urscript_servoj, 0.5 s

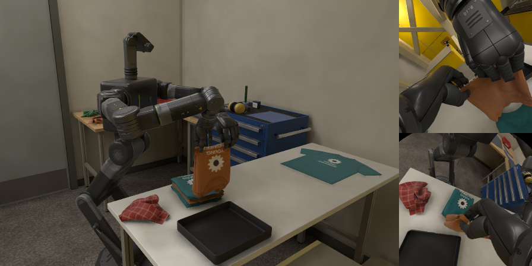R joints 87 47 -72 80 111 -106 -88, 462 -271 1080, 12 -16 -98, -60 78 -20, 2, tips 19 43 122, 20 61 125, 4 58 125, -12 55 122, -27 56 109. L joints 88 1 -81 76 57 -58 38, 538 -180 1079, 15 -13 -98, -72 66 -20, 3, tips 15 -42 122, 23 -60 126, 4 -59 125, -12 -54 122, -28 -55 109. Torso joints 342. Base. Camera 805 -1325 1482, -30 91 -29, 95 32 2
servoj([1.5260, 0.8134, -1.2501, 1.3953, 1.9389, -1.8543, -1.5364]) # right
rq_move(249) # right
set_thumb([0.019, 0.043, 0.122]) # right
set_index([0.020, 0.061, 0.125]) # right
set_middle([0.004, 0.058, 0.125]) # right
set_ring([-0.012, 0.055, 0.122]) # right
set_little([-0.027, 0.056, 0.109]) # right
servoj([1.5314, 0.0238, -1.4064, 1.3313, 0.9930, -1.0069, 0.6632]) # left
rq_move(248) # left
set_thumb([0.015, -0.042, 0.122]) # left
set_index([0.023, -0.060, 0.126]) # left
set_middle([0.004, -0.059, 0.125]) # left
set_ring([-0.012, -0.054, 0.122]) # left
set_little([-0.028, -0.055, 0.109]) # left
set_torso([0.342])
set_base([0.000, 0.000, 0.0000])

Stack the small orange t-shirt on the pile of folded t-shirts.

servoj([1.5240, 0.8228, -1.2730, 1.4462, 1.8446, -1.8203, -1.5331]) # right
rq_move(255) # right
set_thumb([0.020, 0.070, 0.108]) # right
set_index([0.020, 0.041, 0.117]) # right
set_middle([0.005, 0.049, 0.121]) # right
set_ring([-0.012, 0.054, 0.121]) # right
set_little([-0.027, 0.055, 0.109]) # right
servoj([1.4764, 0.0439, -1.4221, 1.3755, 0.8417, -0.9185, 0.7506]) # left
rq_move(255) # left
set_thumb([0.020, -0.069, 0.108]) # left
set_index([0.020, -0.040, 0.118]) # left
set_middle([0.005, -0.049, 0.121]) # left
set_ring([-0.012, -0.053, 0.122]) # left
set_base([0.000, 0.000, -0.0001])
